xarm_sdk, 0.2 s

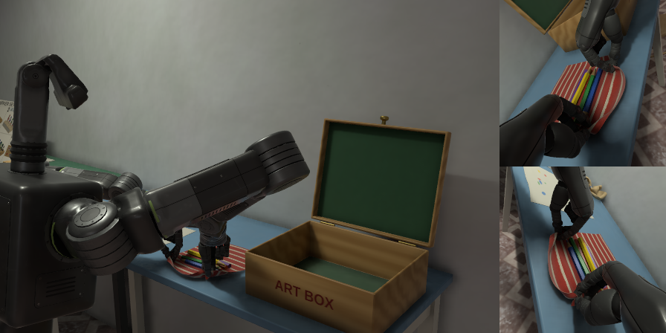R 468 -71 21, 0 0 -100, 74 67 0, 0, tips 18 47 121, 25 57 126, 5 51 123, -10 43 56, -22 42 51. L 474 88 21, 0 0 -100, -74 67 0, 0, tips 18 -50 120, 26 -58 125, 5 -44 119, -10 -43 55, -22 -42 51. Base. Camera -420 -942 615, 75 62 -25, 63 -77 -1
right.set_servo_cartesian([467.9, -71.0, 21.5, -180.0, 0.0, 132.2])
right.set_gripper_position(0)
right.move_thumb(17.6, 47.0, 121.4)
right.move_index(24.7, 57.0, 126.1)
right.move_middle(5.1, 50.9, 123.0)
right.move_ring(-10.0, 43.0, 55.9)
right.move_little(-21.8, 41.6, 51.1)
left.set_servo_cartesian([474.5, 88.1, 20.7, -179.9, 0.2, -132.0])
left.set_gripper_position(0)
left.move_thumb(17.8, -50.5, 120.1)
left.move_index(26.2, -57.6, 125.2)
left.move_middle(4.8, -43.9, 119.2)
left.move_ring(-10.1, -42.9, 55.5)
left.move_little(-22.0, -42.0, 50.7)
base.move(0.0, 0.0, 0.0)

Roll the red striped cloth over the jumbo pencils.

right.set_servo_cartesian([469.7, -70.9, 28.5, -179.9, 0.0, 132.2])
right.set_gripper_position(4)
right.move_thumb(21.8, 81.0, 98.5)
right.move_index(18.8, 32.3, 114.3)
right.move_middle(4.9, 35.5, 113.3)
right.move_ring(-10.2, 43.3, 55.7)
right.move_little(-21.5, 41.6, 51.1)
left.set_servo_cartesian([476.3, 88.2, 27.6, -179.9, 0.1, -132.0])
left.move_thumb(21.4, -80.9, 99.3)
left.move_index(18.9, -34.7, 114.4)
left.move_middle(5.0, -35.9, 114.2)
left.move_ring(-10.3, -43.1, 55.2)
left.move_little(-21.4, -41.6, 50.9)
base.move(-0.1, 0.1, 0.0)
